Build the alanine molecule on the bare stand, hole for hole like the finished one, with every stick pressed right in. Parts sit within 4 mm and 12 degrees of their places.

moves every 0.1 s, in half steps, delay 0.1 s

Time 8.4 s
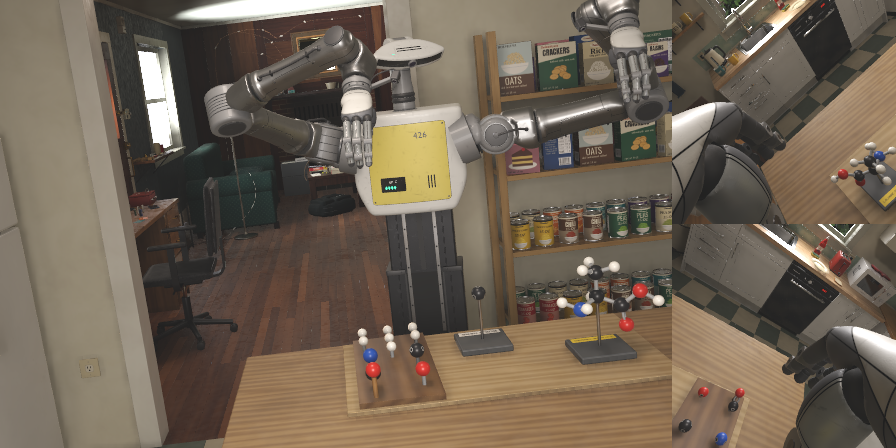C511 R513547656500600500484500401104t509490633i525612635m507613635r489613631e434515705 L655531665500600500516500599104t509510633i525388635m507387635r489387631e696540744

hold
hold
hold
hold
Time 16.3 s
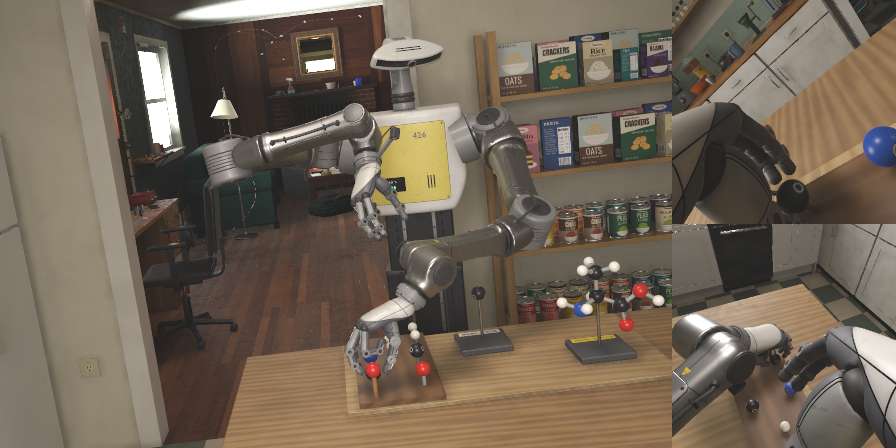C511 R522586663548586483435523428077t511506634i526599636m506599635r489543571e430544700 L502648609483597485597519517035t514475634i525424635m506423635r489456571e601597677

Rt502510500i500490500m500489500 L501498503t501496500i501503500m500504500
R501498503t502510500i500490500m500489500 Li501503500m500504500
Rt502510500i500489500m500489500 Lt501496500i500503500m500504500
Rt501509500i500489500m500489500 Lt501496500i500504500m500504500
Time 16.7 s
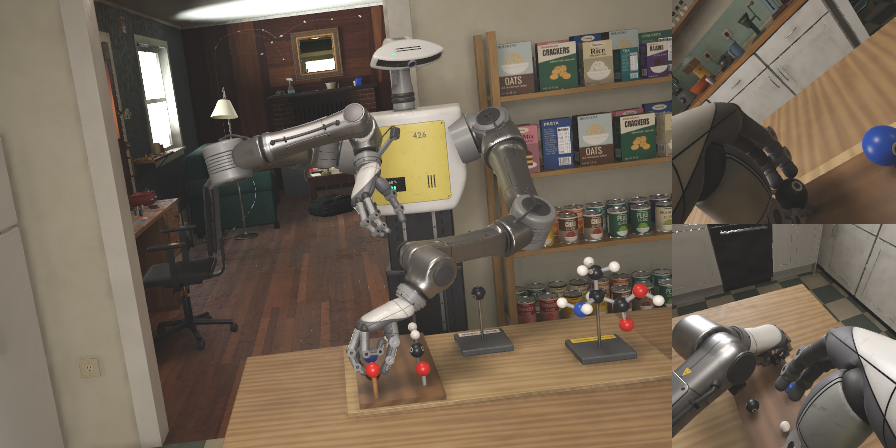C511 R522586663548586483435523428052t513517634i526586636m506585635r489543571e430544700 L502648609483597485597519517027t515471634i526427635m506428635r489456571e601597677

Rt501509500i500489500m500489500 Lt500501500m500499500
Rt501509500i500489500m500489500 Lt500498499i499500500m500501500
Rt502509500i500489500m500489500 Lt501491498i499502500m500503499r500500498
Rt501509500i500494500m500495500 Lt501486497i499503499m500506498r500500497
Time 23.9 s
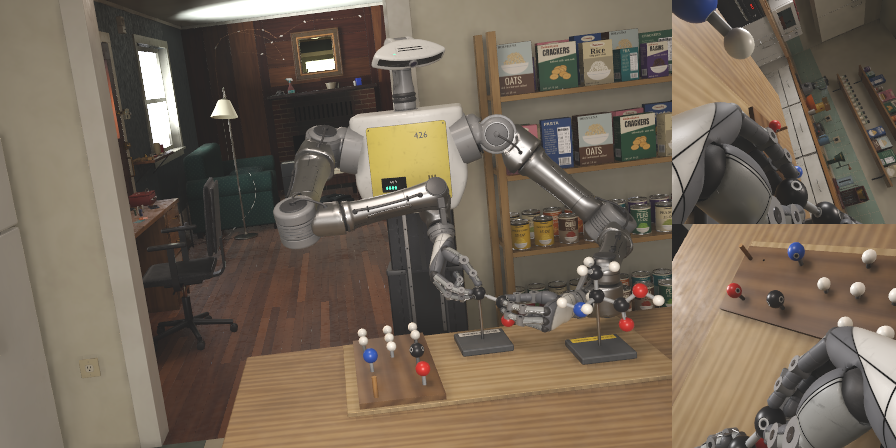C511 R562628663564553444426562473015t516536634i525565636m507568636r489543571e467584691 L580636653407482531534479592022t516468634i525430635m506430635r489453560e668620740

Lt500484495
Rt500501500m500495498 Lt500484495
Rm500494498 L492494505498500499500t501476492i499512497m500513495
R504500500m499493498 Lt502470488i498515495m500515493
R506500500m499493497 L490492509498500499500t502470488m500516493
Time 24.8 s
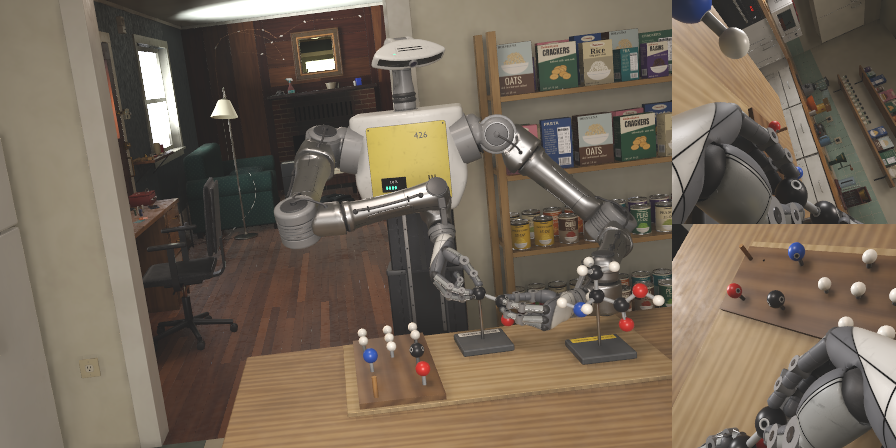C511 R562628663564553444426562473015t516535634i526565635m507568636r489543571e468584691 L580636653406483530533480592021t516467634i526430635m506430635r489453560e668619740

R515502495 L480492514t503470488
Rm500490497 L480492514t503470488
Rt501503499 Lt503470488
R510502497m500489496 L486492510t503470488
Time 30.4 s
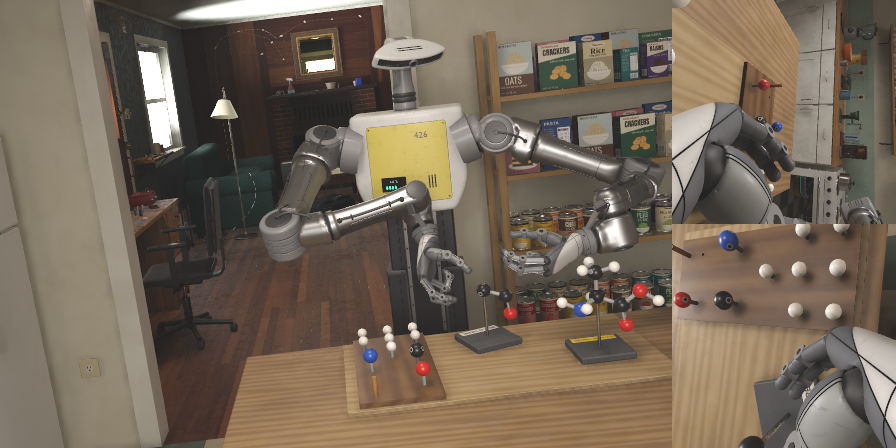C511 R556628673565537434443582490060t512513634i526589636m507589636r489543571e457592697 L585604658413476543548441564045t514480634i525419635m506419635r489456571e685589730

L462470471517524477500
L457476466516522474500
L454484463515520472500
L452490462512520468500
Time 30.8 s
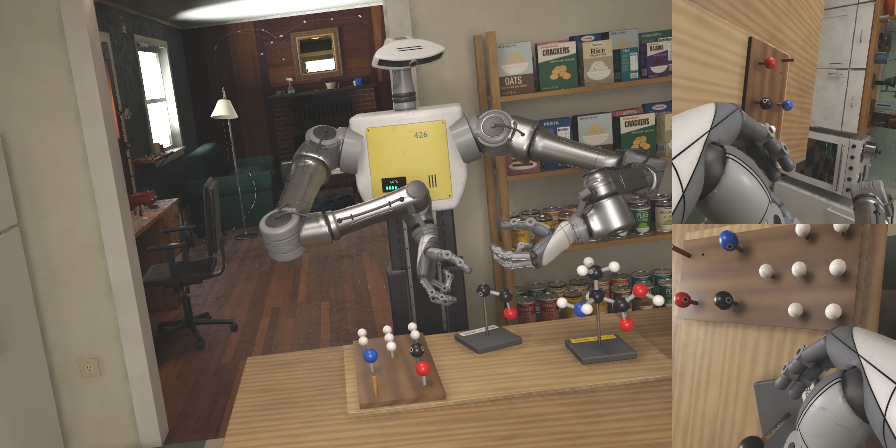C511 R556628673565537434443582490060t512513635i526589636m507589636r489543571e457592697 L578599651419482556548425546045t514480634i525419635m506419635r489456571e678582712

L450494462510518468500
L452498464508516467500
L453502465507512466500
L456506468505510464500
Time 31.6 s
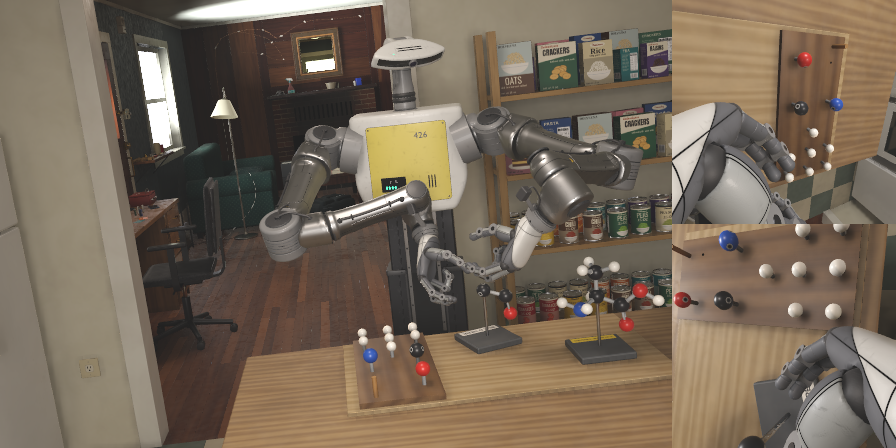C511 R556628673565537434443582490060t512513635i526589636m507589636r489543571e458592697 L561602636430511571513405528045t514480634i525419635m506419635r489456571e652571682

L464516476495502462500
L464518476493500463500e430464460
L464518478491500462500e430456465
L465520478488498463500
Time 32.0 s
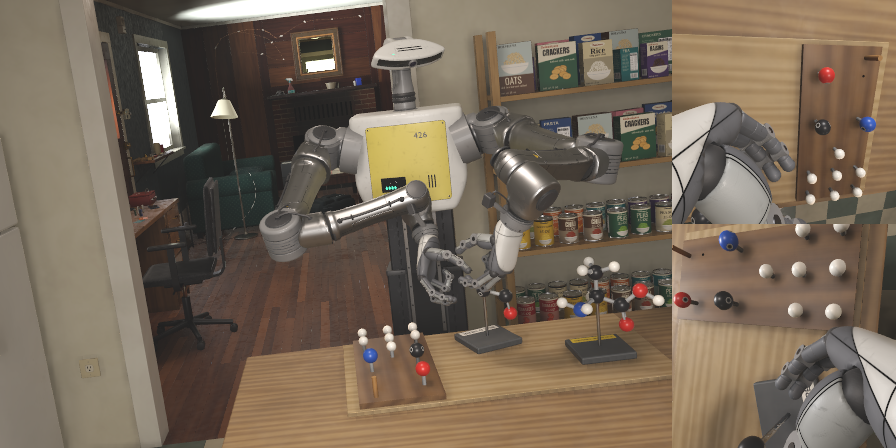C511 R556628673565537434443582490060t512513635i526589636m507589636r489543571e458592697 L554607630438531572487406531045t514480634i525419635m506419635r489456571e638564673

L467522479486496463500
L467524481484494464500
L466522483483494466500
L468524483481492467500
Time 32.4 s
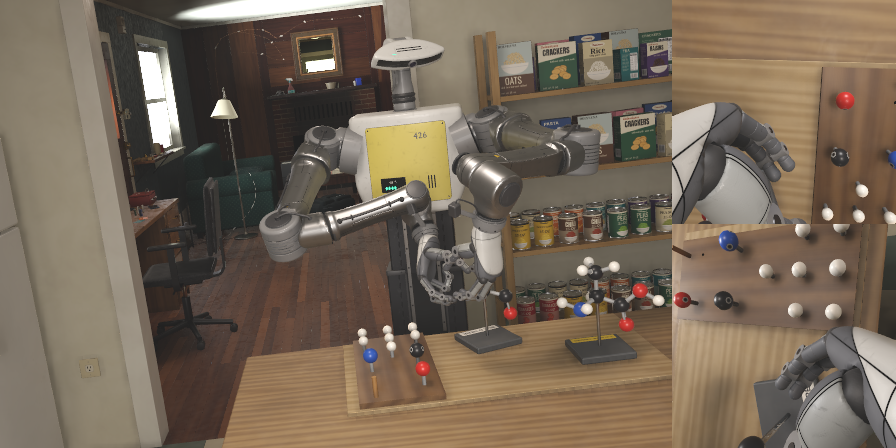C511 R556628673565537434443582490060t512513635i526589636m507589636r489543571e458592697 L548612624448553567462415538045t514480634i525419635m506419635r489456571e625558668

L468526483480492469500
L468526483480492469500
L470526484477490470500
L470526484474488473500
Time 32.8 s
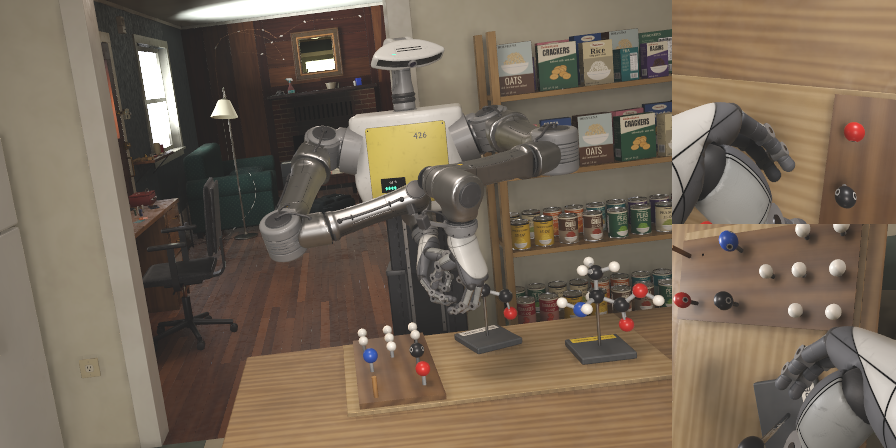C511 R556628673565537434443582490060t512513634i526589636m507589636r489543571e458592697 L542619619459572556442432545045t514480634i525419635m506419635r489456571e613556666

L470528484474488473500
L470528484474488473500
L469528486473488475500
L469530486472488479500
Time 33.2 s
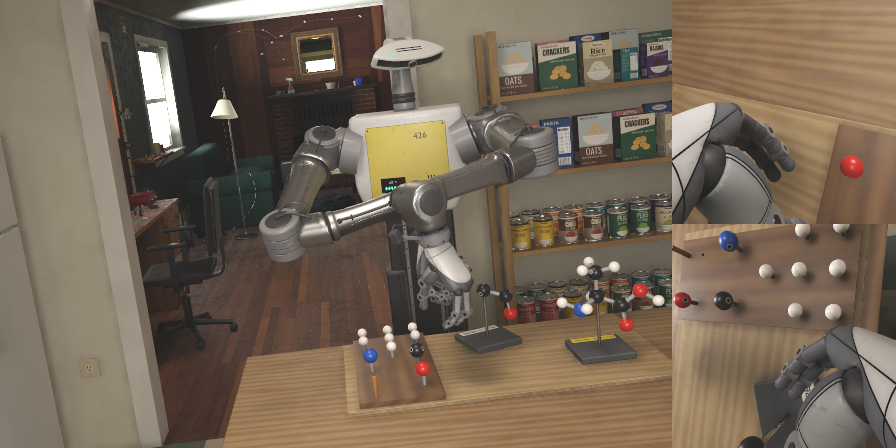C511 R556628673565537434444582490060t512513634i526589636m507589636r489543571e458592697 L536626614472588538426455550045t514480634i525419635m506419635r489456571e601556665

L470534484469488480500
L471536487471488480500e432520510
L474540490473490481500e431524512
L478540491478492485500
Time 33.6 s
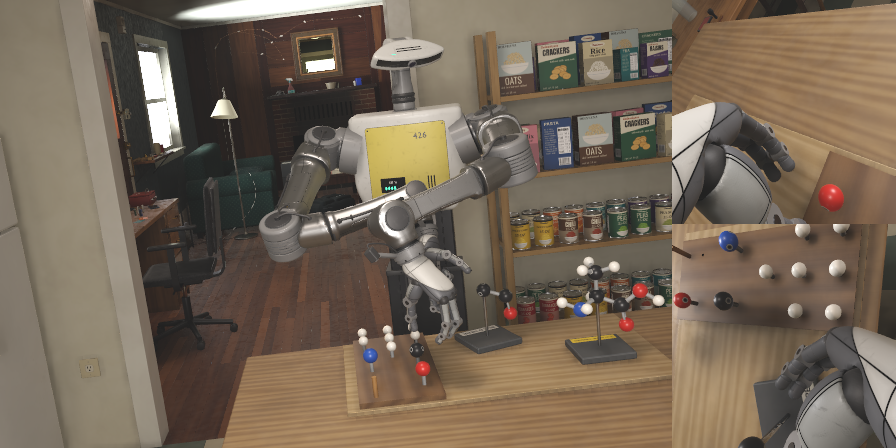C511 R556628673565537434444582490060t512513634i526589636m507589636r489543571e458592697 L530633609484597517417477550045t514480634i525419635m506419635r489456571e588559666

L486538497486494492500
L494528500493498497500
L499516502
L501504503498500499500
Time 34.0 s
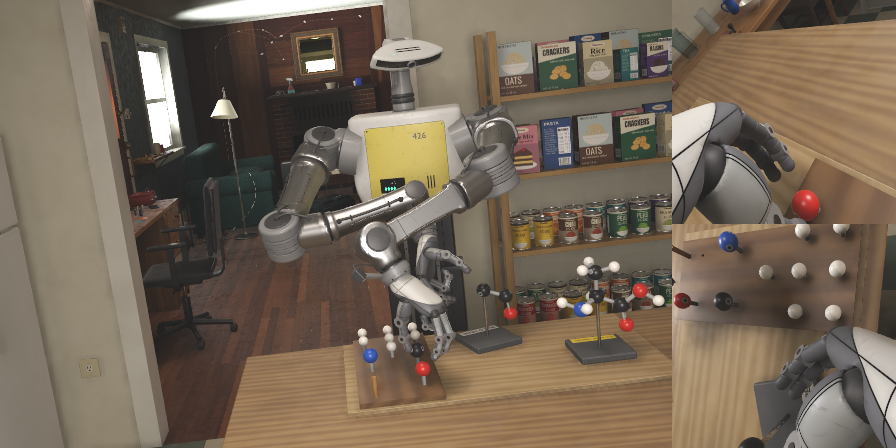C511 R555628673565537434444582490060t512513634i526589636m507589636r489543571e458592697 L527641607491599506413489548045t514480634i525419635m506419635r489456571e580564668

hold
hold
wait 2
R503500503 L503498503
hold
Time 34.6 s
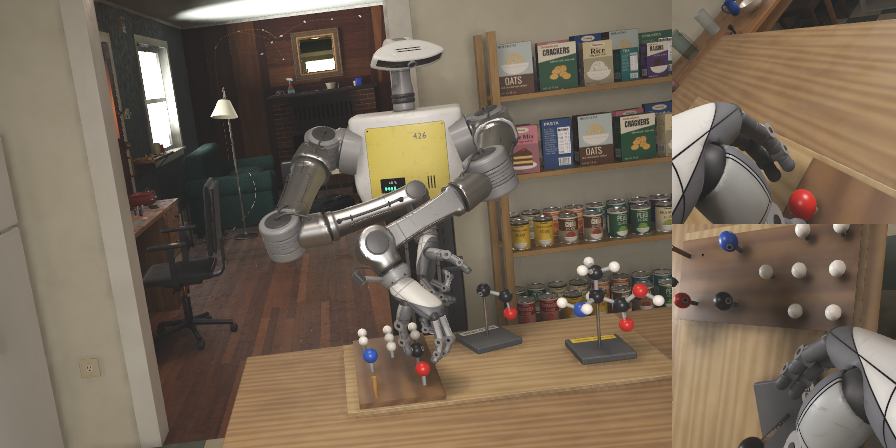C511 R555628673565537434444582490060t512513634i526589636m507589636r489543571e458592697 L527642607491599505413490548045t514480634i525419635m506419635r489456571e579565668

L503498503
hold
hold
L500510504t500498500i500501500m500501500
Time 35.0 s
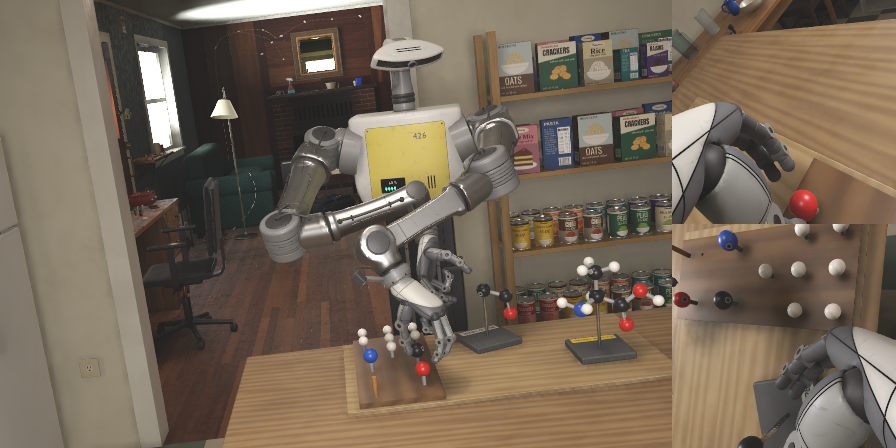C511 R556628673565537434444582490060t512513635i526589636m507589636r489543571e458592697 L527642607491599505413490548045t514480634i525419635m506419635r489456571e580565668

L500522506t501495500i500504500m500505500
L500528506t501494500i500505500
L502524507t501495500i500505500m500505500
L502514507t501495500i500505500m500505500
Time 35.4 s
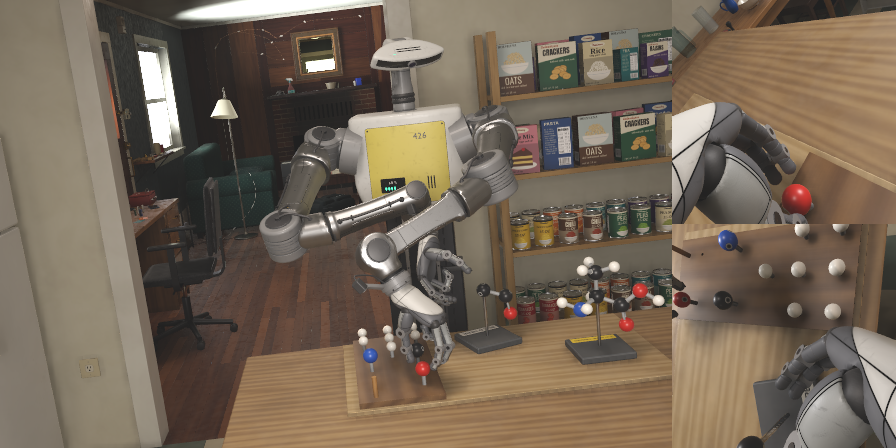C511 R556628673565537434444582490060t512513635i526589636m507589636r489543571e458592697 L527647608491599505413490548036t514475634i525423635m506423635r489456571e579567669

L500504504t501496500i500505500m501505500
Lt501496500i500505500m501505500
Lt501495500i500505500m500505500
Li500505500m500505500
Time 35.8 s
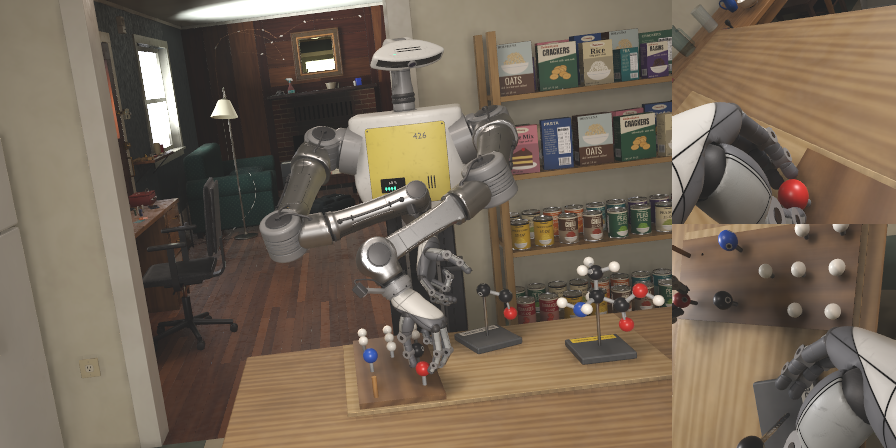C511 R556628673565537434444582490060t512513635i526589636m507589636r489543571e458592697 L527648608491599505413490548025t515470634i525429635m507429636r489456571e579569669

Lt500500499i500505500m500506500
Lt500495498i500502499m500502498
Lt501488497i499503499m500503498r500500497
Lt502482495i499504498m499504497
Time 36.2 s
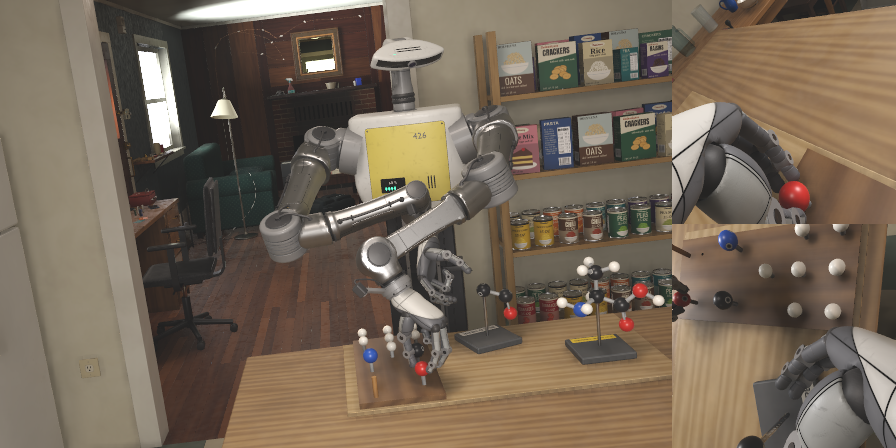C511 R556628673565537434444582490060t512513635i526589636m507589636r489543571e458592697 L527648608491599505413490548022t515470634i526432635m507432635r489456571e579569669

Lt501485496i499506498r500500497
L501498503t501486497i499508498m500507498r500500497
L501496503t501488497r500500497
L501490503t501488497r500500497
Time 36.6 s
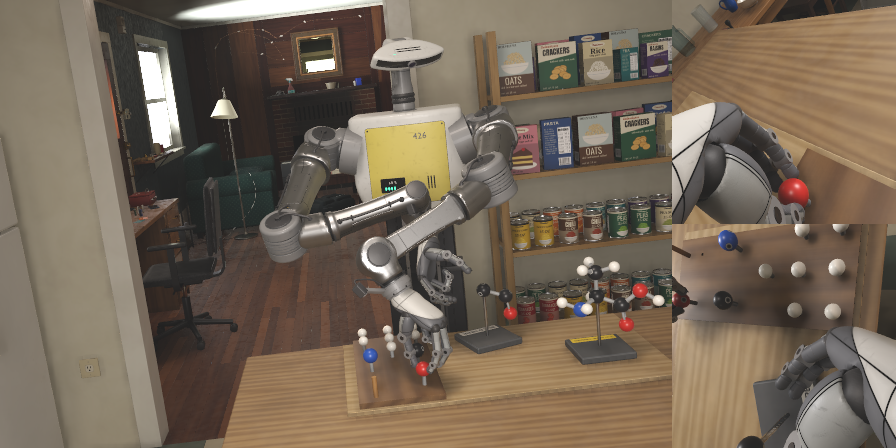C511 R556628673565537434444582490060t512513634i526589636m507589636r489543571e458592697 L527648608491599505413490548020t516467634i526430635m507432635r489456567e579569669

L501482503t501487497r500499497
L501474503t501487496r500499497
L503470503502500501500t501487496r500499497
L510462508510504506500t501486496r500499497e518474492
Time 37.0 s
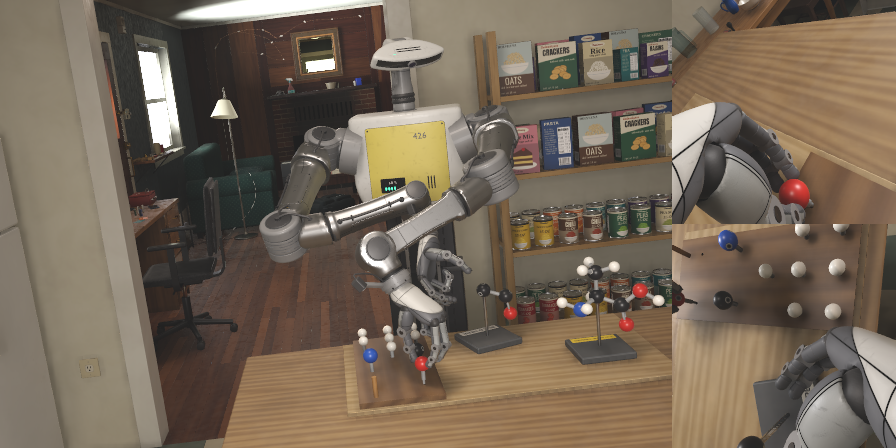C511 R556628673565537434444582490060t512513635i526589636m507589636r489543571e458592697 L527644608491599505413490549020t516468634i526431636m507432635r489455563e579567669

L519458512519508512500t501487496e537468488
R502498501 L527458514525512514500t501487496r500499498
L530466518528516517500t501487496r500499499
L530472518529516520500t501487496
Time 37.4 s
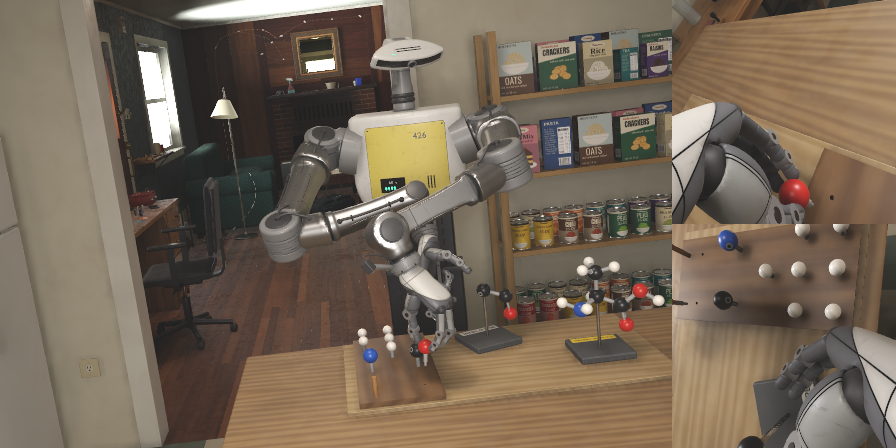C511 R556628673565537434444582490060t512513635i526589636m507589636r489543571e458592697 L530636611484597519418476552020t516468634i526431636m507432635r489454560e587561666

L529478520529516520500t501487497
L529478520528516521500t501487497
L529480520525516524500t501487497
L531482520524516526500t501487496
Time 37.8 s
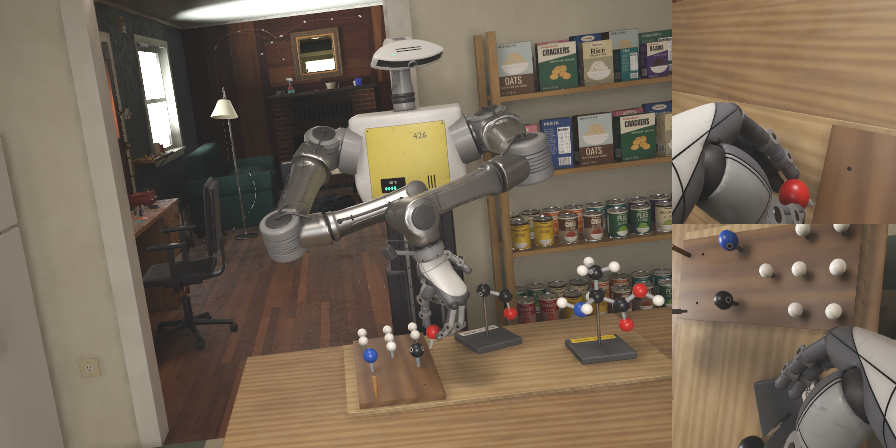C511 R556628673565537434444582490060t512513635i526589636m507589636r489543571e458592697 L536631615473587540430453554020t516468634i526431636m507432635r489454560e599559665

L531482520522518526500t501487496m499505498
L529482520519518529500t501487496
L529484520516516530500t501487496
L528484521516516530500t500487496
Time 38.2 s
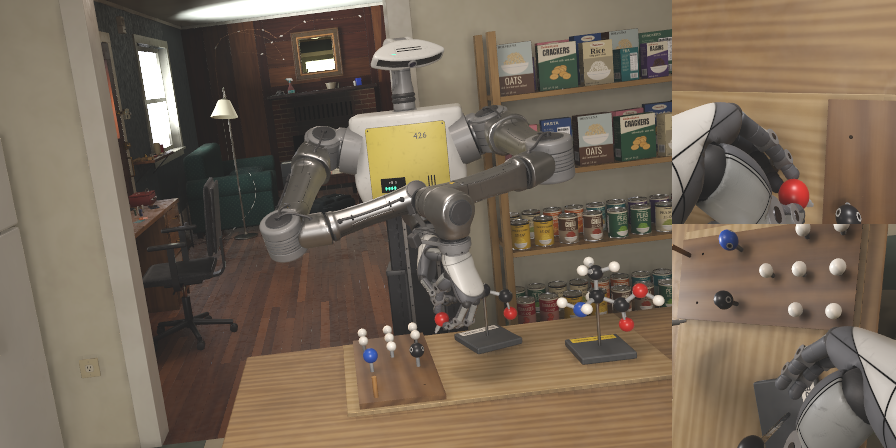C511 R556628673565537434444582490060t512513634i526589636m507589636r489543571e458592697 L542628620463574557448433553020t516467634i526431636m506432635r489454560e612560666

L530484522514516531500t500487496e548512510
L530484522511514532500t500487497e553512514
L530484522508514535500t500487497e556516517
L531486525504514536500t500487497
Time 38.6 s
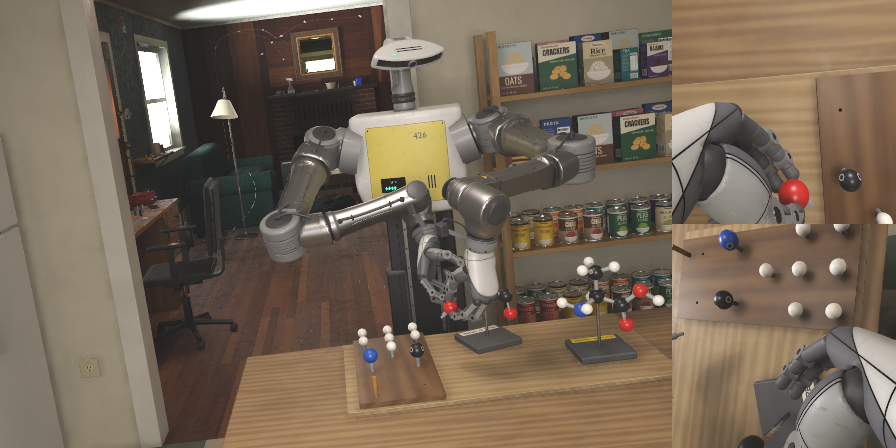C511 R556628673565537434444582490060t512513634i526589636m507589636r489543571e458592697 L547624624455559567471419551020t516468634i526431636m506432635r489454560e624562668

L531486525502514535500t500487496
L530488527500514534500t500487496
L530488527497512535500t500487496
L532488527493510536500t500487496i498508497
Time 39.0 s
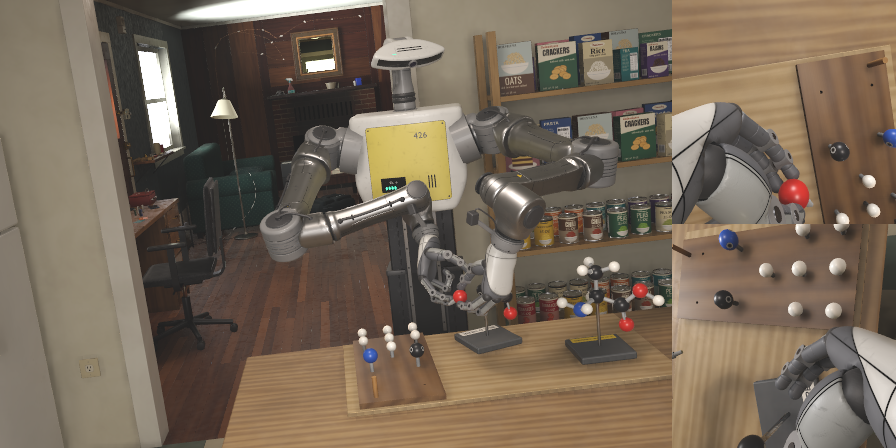C511 R556628673565537434444582490060t512513635i526589636m507589636r489543571e458592697 L554621630449546573498415553020t516467634i526431636m506432635r489454560e638567673

L532488527491510535500t500487496
L532488527487510534500t500487496
L532490529485508533500t500487497
L534490530483506532500t500487497
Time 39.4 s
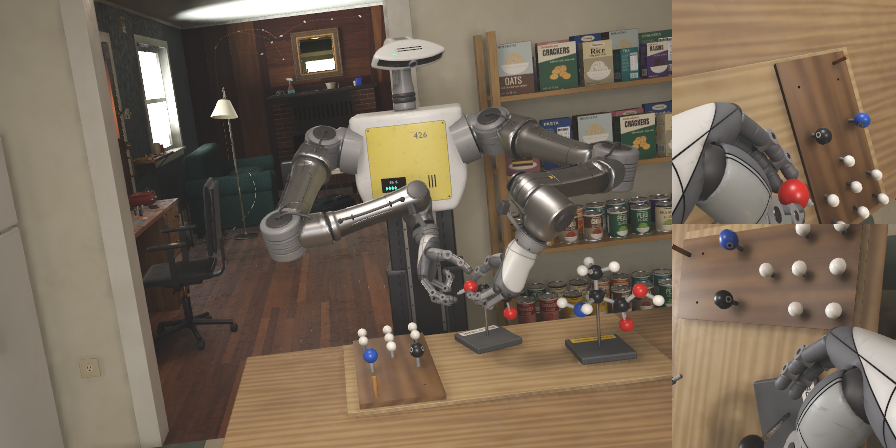C511 R556628673565537434443582490060t512513634i526589636m507589636r489543571e458592697 L561619635444539573523422559020t516467634i525431635m506432635r489454560e651572682

L535492531480506531500t499487497
L537492533477506527500t499487496i499508498
L537492533475506527500t499487496
L537492533473504526500t499487496
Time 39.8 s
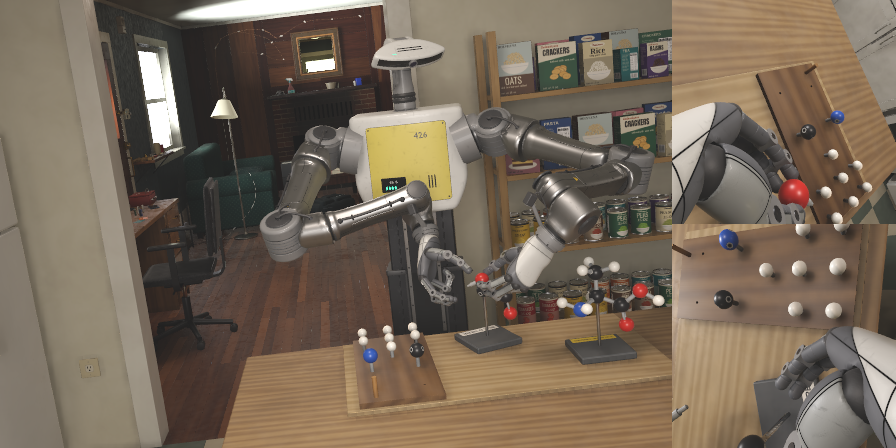C511 R556628673565537434444582490060t512513635i526589636m507589636r489543571e458592697 L568617641439537570541440568020t516468634i525431635m506432635r489454560e664576693

L537494533472502523500t499487496
L536494535469502520500t499487496e545506556
L537492533468502518500t499487496
L537492533466502515500t499487497
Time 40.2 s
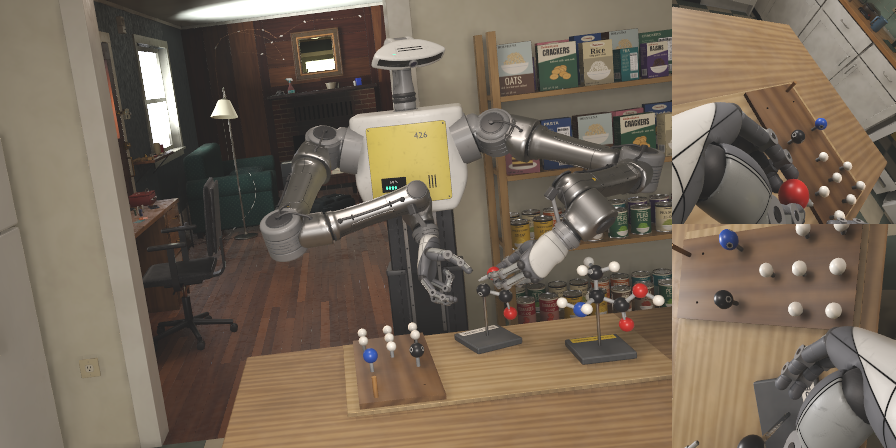C511 R556628673565537434444582490060t512513635i526589636m507589636r489543571e458592697 L576616647434542562550464579020t516467634i525430635m506432635r489454560e675578705

R499498502 L537496531465502512500t499487497
R508500501500502496500 L538498529465502512500t499487496
R520502499501506492500 L537500527464502510500t498487496
R535504498502510488500 L536502524466502506500t498487496
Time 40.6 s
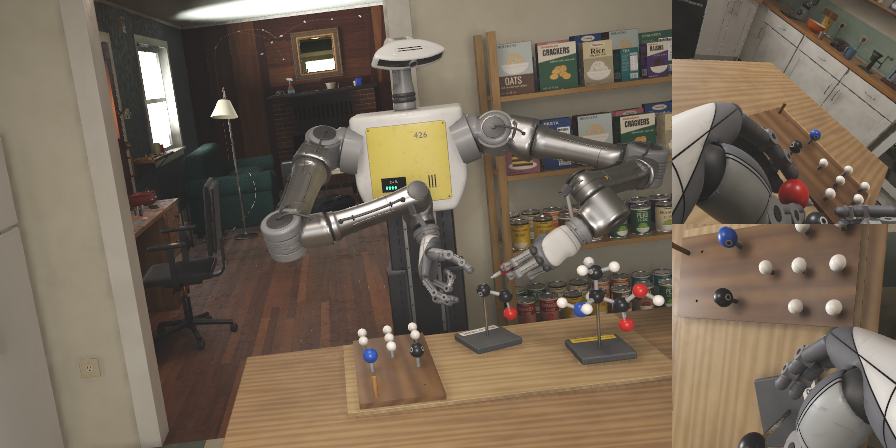C511 R557628673565536433445583491060t512513634i526589636m507589636r489543571e458592697 L585616653430551550553490584020t516468634i525431635m506432635r489454560e683579718

R550504498502514484500 L535504522464502504500t498487496m501505498
R561506498502516479500 L535506520463502503500t498487496
R563508498503518475500 L533508519463504501500t498487496
R553508497504516478500e548520503 L530508516466504500500t498487496
